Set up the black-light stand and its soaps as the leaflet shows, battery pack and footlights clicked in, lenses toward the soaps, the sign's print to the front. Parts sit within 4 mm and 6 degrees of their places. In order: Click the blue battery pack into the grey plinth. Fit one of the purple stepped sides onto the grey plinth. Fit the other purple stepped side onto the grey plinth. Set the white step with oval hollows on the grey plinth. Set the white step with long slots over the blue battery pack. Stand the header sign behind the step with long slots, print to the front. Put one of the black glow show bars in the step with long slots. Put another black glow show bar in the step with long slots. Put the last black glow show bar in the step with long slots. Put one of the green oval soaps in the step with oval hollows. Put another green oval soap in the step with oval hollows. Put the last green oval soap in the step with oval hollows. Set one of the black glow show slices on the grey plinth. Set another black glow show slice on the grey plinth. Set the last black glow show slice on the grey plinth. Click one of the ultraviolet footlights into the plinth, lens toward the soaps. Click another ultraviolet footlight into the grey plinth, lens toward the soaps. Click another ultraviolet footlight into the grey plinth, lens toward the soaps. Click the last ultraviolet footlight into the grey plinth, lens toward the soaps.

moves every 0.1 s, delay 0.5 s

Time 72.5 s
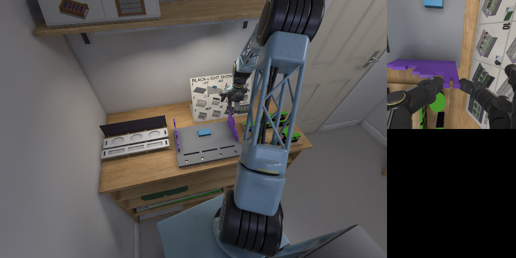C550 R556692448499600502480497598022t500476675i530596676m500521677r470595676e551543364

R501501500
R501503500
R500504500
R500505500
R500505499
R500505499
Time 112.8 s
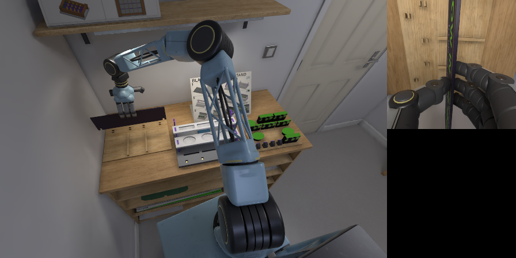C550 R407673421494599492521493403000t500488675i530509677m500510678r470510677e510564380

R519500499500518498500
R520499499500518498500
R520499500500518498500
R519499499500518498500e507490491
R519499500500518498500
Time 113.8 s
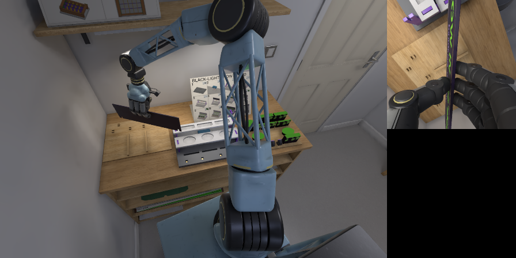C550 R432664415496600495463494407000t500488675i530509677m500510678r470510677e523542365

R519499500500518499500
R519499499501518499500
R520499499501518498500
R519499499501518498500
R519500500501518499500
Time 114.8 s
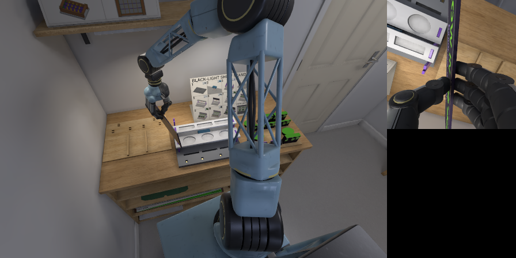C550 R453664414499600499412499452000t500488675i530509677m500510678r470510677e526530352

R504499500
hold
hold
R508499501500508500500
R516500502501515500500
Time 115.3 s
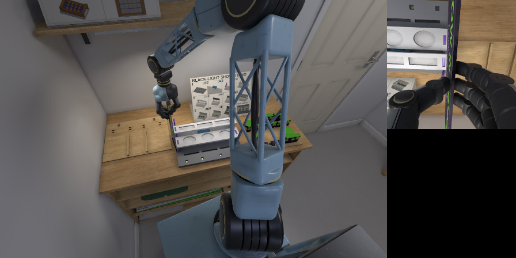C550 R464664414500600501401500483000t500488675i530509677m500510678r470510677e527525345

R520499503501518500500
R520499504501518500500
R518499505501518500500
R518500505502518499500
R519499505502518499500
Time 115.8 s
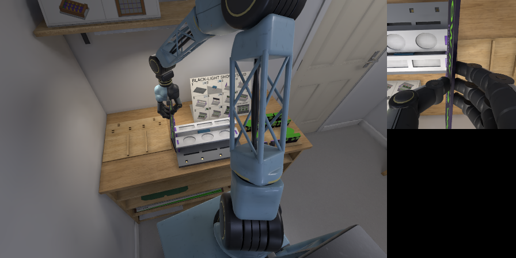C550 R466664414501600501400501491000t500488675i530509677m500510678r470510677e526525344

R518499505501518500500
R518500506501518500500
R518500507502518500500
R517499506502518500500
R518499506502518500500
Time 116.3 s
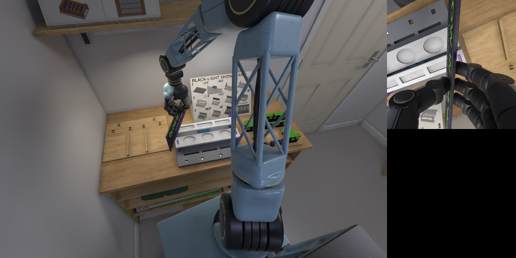C550 R476664416501600503403501525000t500488675i530509677m500510678r470510677e527522340

R518499507502518500500e503499498
R518499507502518500500
R518499508502517500500
R517500508502517500500
R517500509502518501500
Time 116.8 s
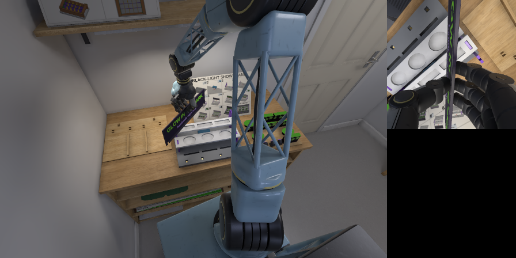C550 R486664420502600505417499556000t500488675i530509677m500510678r470510677e527521338

R517500509502518501500
R517500510502518501500
R516500513502518500500
R520501520502518500500
R522503524502516501500
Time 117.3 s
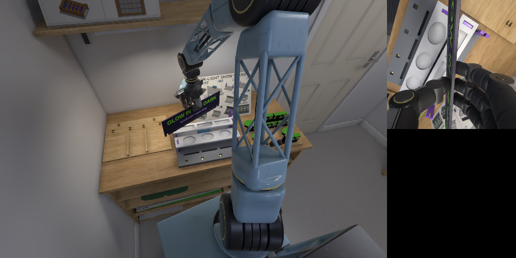C550 R496664424504600508441496580000t500488675i530509677m500510678r470510677e527520337

R517508522502509501500
R510513515501503500500t500532481i500482492r500481491
R503510508
hold
hold
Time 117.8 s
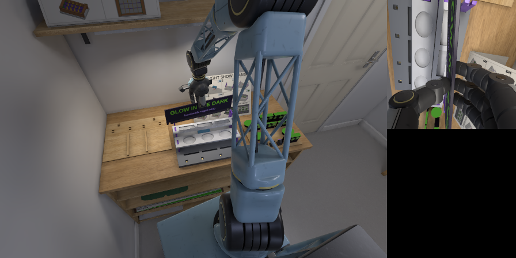C550 R506664431506599510472492596000t500488675i530509677m500510678r470510677e527521339

hold
R500501500502500500500
R500502500503500500500
R500502499503499500500
R500502499
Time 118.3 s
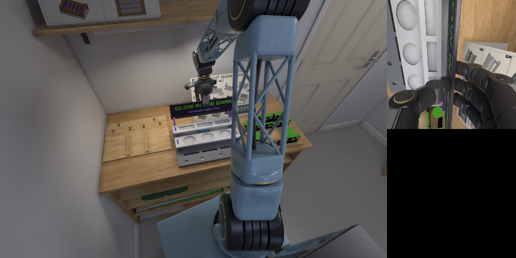C550 R511669438506599510480491598000t500488675i530509677m500510678r470510677e528525345

hold
hold
hold
hold
R500501501
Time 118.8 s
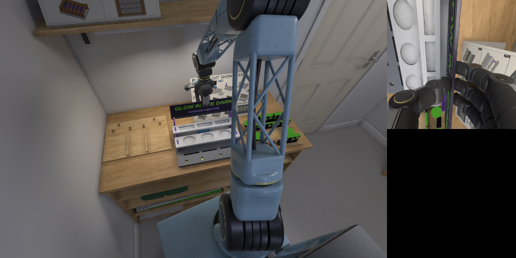C550 R511670438506599514480488597000t500488675i530509677m500510678r470510677e527525344

R499502501
R499503500
R500504500
R500504500
R500505500
R500505499
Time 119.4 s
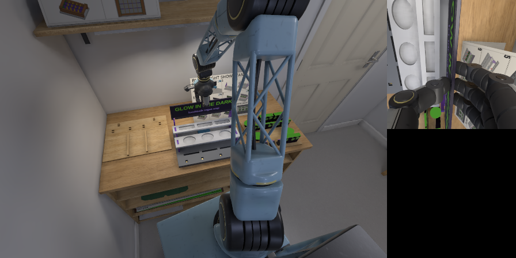C550 R511670438505599514479487597000t500488675i530509677m500510678r470510677e527525345

R500505499
R500505500
R500505500
R500504500
R500504499
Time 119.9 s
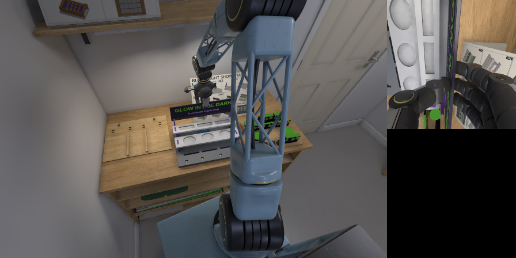C550 R511673438506599514479487597000t500488675i530510678m500510678r470510677e527526346

R500505500
R500505500
R500504500
R500504499
R500505500
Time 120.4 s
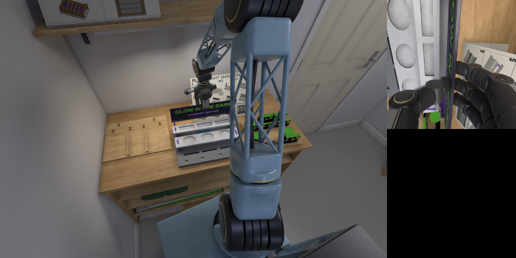C550 R511676438505599514479487597000t500488675i530510678m500510678r470510677e527527348

R501505500
R501505500
R500505499
R500505500
R500504500
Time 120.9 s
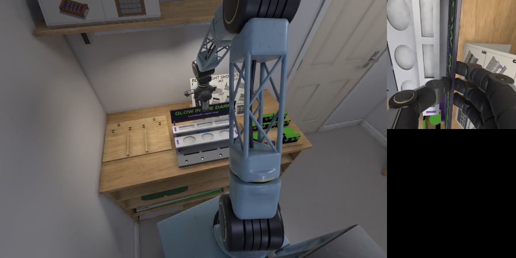C550 R511679438505599514479487597000t500488675i530510678m500510678r470510677e526528349

R500499499
hold
Rt500531482i500481491m500480490
hold
hold
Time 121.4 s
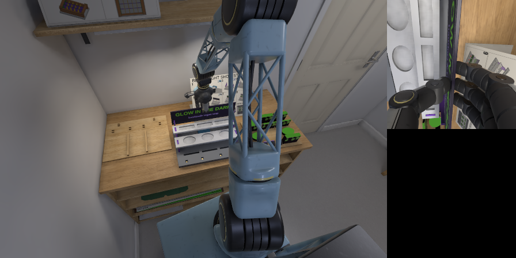C550 R511681438505599514479487597000t500488675i530510677m500510677r470510677e526529351

hold
R500500500t500524487i500486493m500485493r500486493
Rt500509496i500495498m500495498r500495498
Rt500499500i500501500m500501500r500501500
hold
Ri500501500r500501500
Rt500500499m500501500
Rt500498500i500503500m500503500r500503500
Rt500492500i500508500m500508500r500507500
Rt500487501i500512500m500511500r500511500
Rt500490500i500509500r500508500
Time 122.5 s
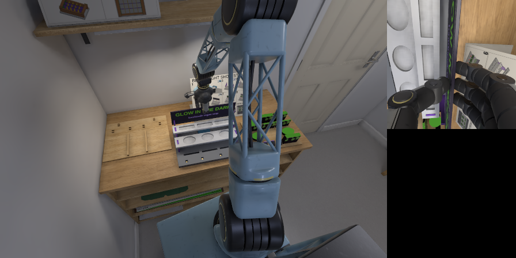C550 R511681438505599514479487597003t500486675i530512678m500512678r470512678e526529351

Rt500495500m500505500
Rt500499500
R500497500500501500500
R500485500499503501500
R501471500499506501500
R504457501499512502500
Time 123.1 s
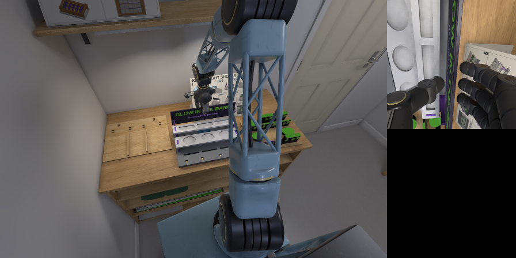C550 R511681438505599514479487597024t500475675i530522678m500522678r470522678e526529351

R508451502499519502500
R522459505498525503500
R535474507497529503500
R544492510497531503500
R546506511498531502500
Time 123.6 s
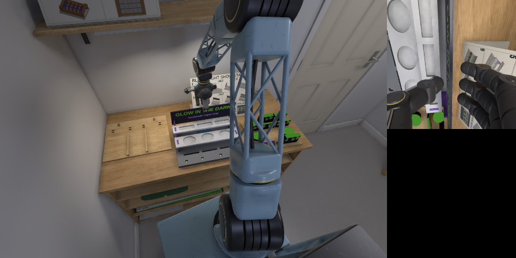C550 R511673438505599513486488598025t500475675i530523678m500523678r470522678e526527347

R546512510498530501500
R547513510498530501500
R548514510498530501500
R547514510498530500500
R546513510498530500500e512516521
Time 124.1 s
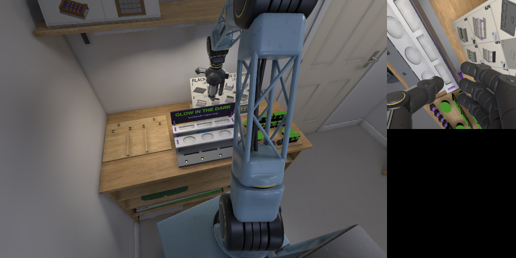C550 R527658441505600507537492593025t500475675i530523678m500523678r470522678e529523341

R546513510498530499500e513518521
R548513509498531499500
R546514510498530499500
R546513510498530498500
R547514510498530497500
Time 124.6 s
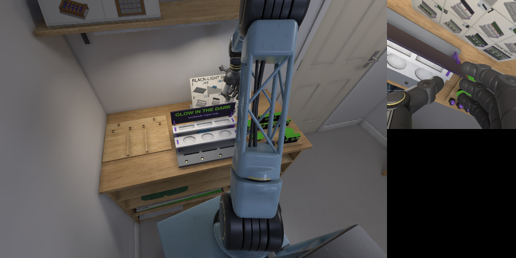C550 R553665446505600500581496558025t500475675i530523678m500523678r470522678e533530351

R546514510498530497500
R546513510498530497500
R547513510498530496500
R547514509498530495500
R546514509498530495500
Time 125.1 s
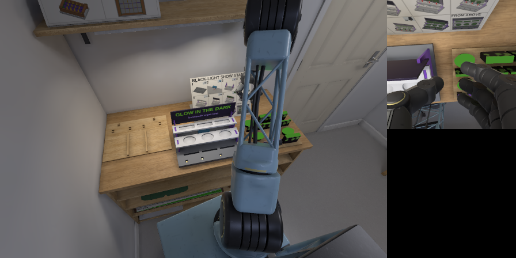C550 R579672451504600493600496504025t500475675i530523678m500523678r470522678e540541363

R547513510498530495500
R547513510498529495500
R546514510498529494500
R546515509498530493500
R546517509498529493500
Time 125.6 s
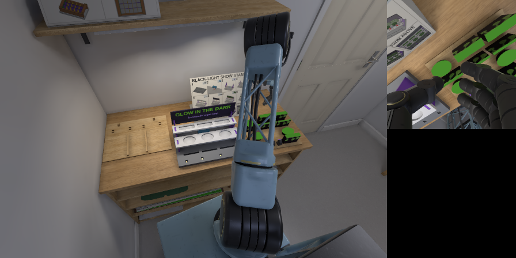C550 R604680456504599486585489449025t500475675i530523678m500523678r470522678e547557376

R544523509499525494500
R539529508499519495500
R525529505499513497500
R511525502500507498500
R502514501
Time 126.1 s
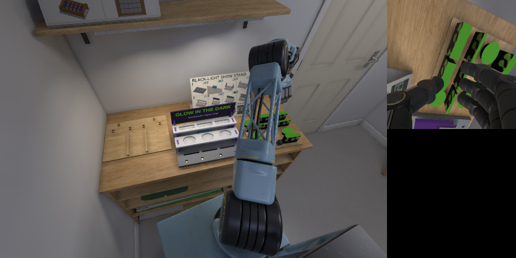C550 R629687461504598479543479412025t500475675i530523678m500523678r470522678e560580387

hold
hold
hold
Rt500509500i500513500m500513500r500512500
Rt500519497i500515501m500515501r500516501
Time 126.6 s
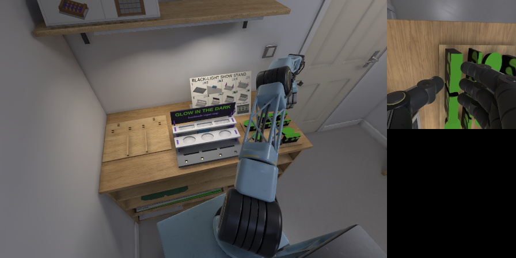C550 R643701464504597475516475405025t500475675i530523678m500523678r470522678e574606390

Ri500516501m500516501r500516501
Ri500516500m500516500r500516500
Rr500512500
hold
Rt500501500
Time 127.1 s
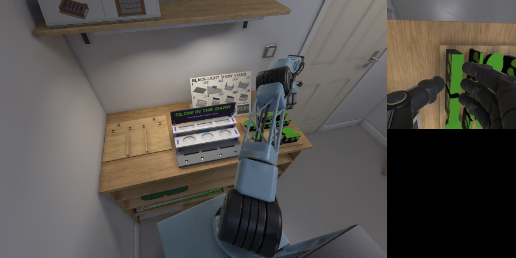C550 R644701464504597476517475405027t500478675i530529678m500529678r470528678e574606390

hold
hold
R499507500
R498515500500499499500
R498521500
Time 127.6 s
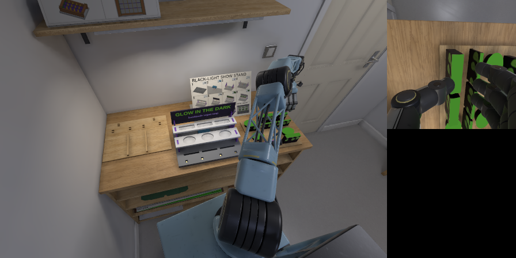C550 R643701464504597476517475405031t500493673i530548678m500548678r470548678e574606390

R499522501
R499520500
R500517500
R500508500
R500502500
hold
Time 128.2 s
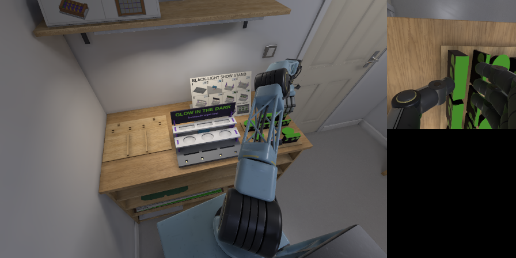C550 R643708464505597476517475405031t500494673i530548678m500548678r470548678e573608391

hold
Rt500512493i500494500m500495500r500495500
hold
Rm500495500
Rt500507494r500496499
Rt500508493i500495499m500495499r500494499
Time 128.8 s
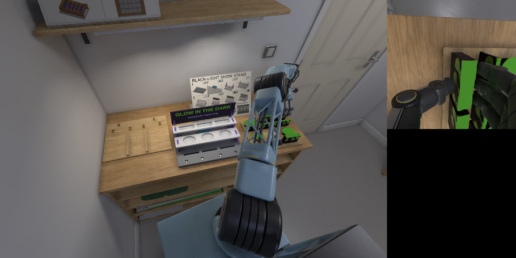C550 R643714464505597476517475405031t500494673i530548678m500548678r470548678e574613392

Rt500510494i500493499m500492499r500492499
Ri500491498m500490498r500490498
Rt500511496i500490498m500489498r500488498
Rt500511496i500488498m500488498r500487498
hold
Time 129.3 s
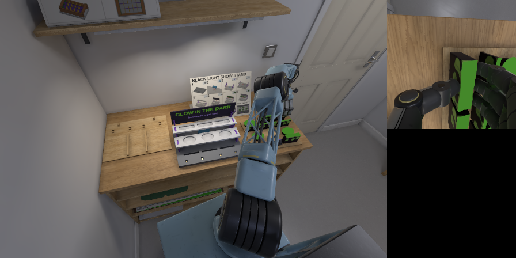C550 R643714464505597476517475405020t500502667i530545678m500545678r470545678e574613392

hold
hold
R500485500500497501500t500505494i500499500m500499500r500499500
R500469499501494502500t500506493i500499501m500499501
R498455499502489503500t500508491
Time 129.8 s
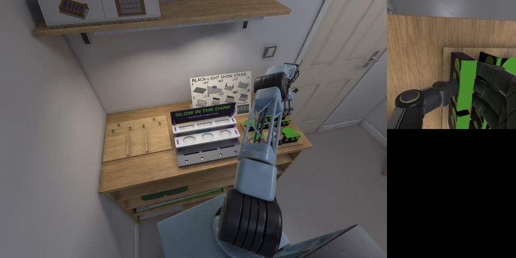C550 R643714464505597476517475405019t500501669i530543678m500543678r470543678e574613392

R496451497502485504500t500509491i500496500m500496500r500497500
R491456496502483505500t500510493i500493499m500494499r500494500
R487465493503483505500t500510496i500490498m500491498r500492500
R481475489503483504500
R476481486502483504500
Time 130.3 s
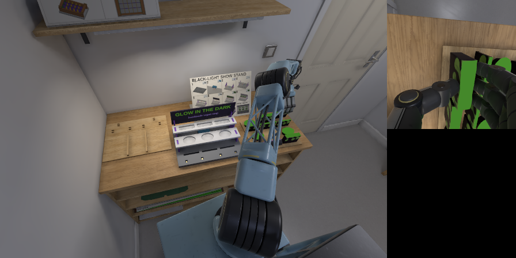C550 R643705464505597477524477406020t500502667i530545679m500545679r470544678e573607391

R472487485502483504500t500502500i500497499m500496499r500496498
R472492484502483503500t500503500i500496499m500495499r500494498
R471497483503483503500t500503500i500494499m500493499
R470498483503482503500t500506499i500492499m500492499r500492498
R470498483502482503500t500508497i500492500m500491499r500492499
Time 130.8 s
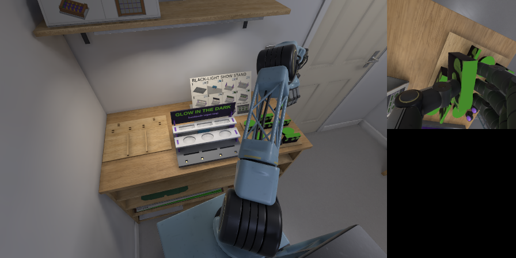C550 R636686460503599484554485417018t500503667i530544678m500544678r470545679e567583386

R471499483502483503500t500511494i500492500m500491499r500492499e493471482
R470499484503483502500
R471499484503483502500
R470499483503483502500i500500499m500501500r500500501
R471499483503482502500i500501499
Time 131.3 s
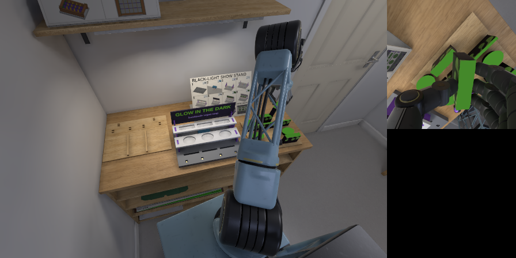C550 R620684452502600491579493440020t500499671i530543678m500543678r470543677e558563378

R471499483503482502500r500500502
R471499483503483501500t500508495i500496499m500496500r500496501
R470499484503483501500i500492498m500492499r500492499
R470499484503482501500t500506495i500489498m500488499r500489498
R471499485504482501500
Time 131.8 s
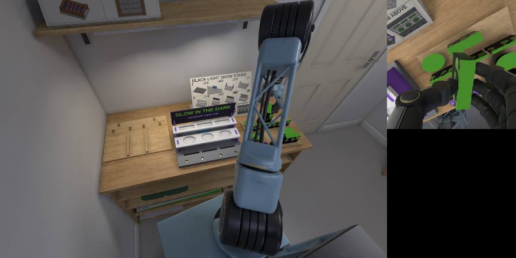C550 R604684443501600497595498469020t500501670i530544678m500544678r470544678e553548368

R470499485504483501500
R469499485503483500500i500498501m500498499r500498499
R469499486503483500500i500497502m500498499r500497499
R469499488503483500500i500496502m500497499r500496498
R470499488504482500500t500507495i500493501m500494499r500494498
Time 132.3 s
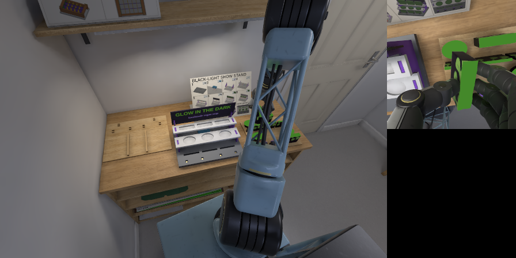C550 R588684434499600503600501502019t500502669i530544677m500544678r470544679e550537358

R469499489504482499500i500491500m500491499r500492498
R469500489504483499500i500490498m500489498r500490499
R468500490504483499500
R468500491504483499500
R468499492504483498500
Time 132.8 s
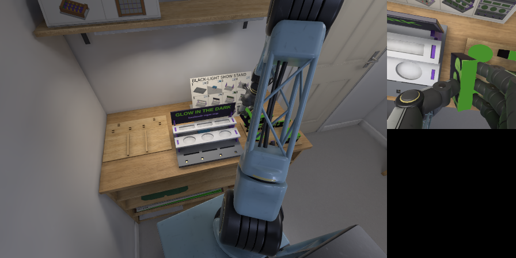C550 R571684428498599510594499535020t500502668i530545680m500545678r470545678e548530349

R467499492504483498500
R466500492504482498500
R468500493504482498500
R468499494504483497500
R467499495505483497500
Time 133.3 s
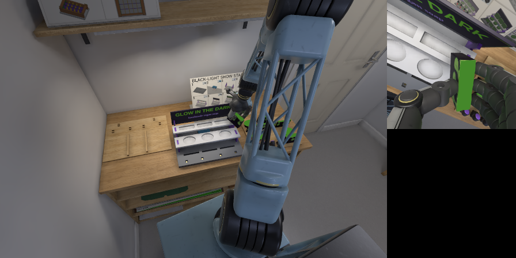C550 R553685423496599516577493563019t500500669i530542679m500542678r470543677e545525343

R466500495505483497500
R467500495504483497500
R467499495504483497500
R468499494505483496500
R468500494505483496500
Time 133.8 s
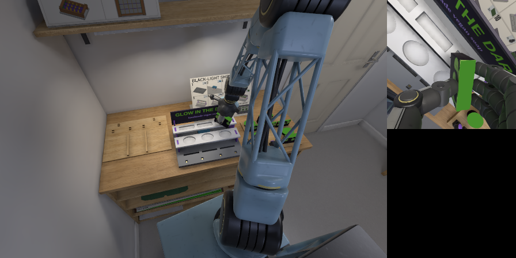C550 R535684419495597523552483584019t500500669i530542679m500542678r470542678e540522339

R467500495505484496500
R467500495505484495500
R467500495505484495500
R466501494504486496500
R467502495503489497500
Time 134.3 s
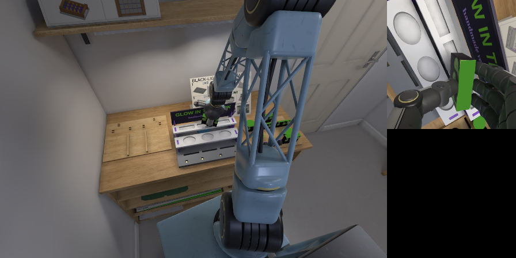C550 R517684417493595529521473594019t500500669i530542679m500542678r470542678e533520337

R468501495503491497500
R478500496502495498500
hold
R501500501
hold
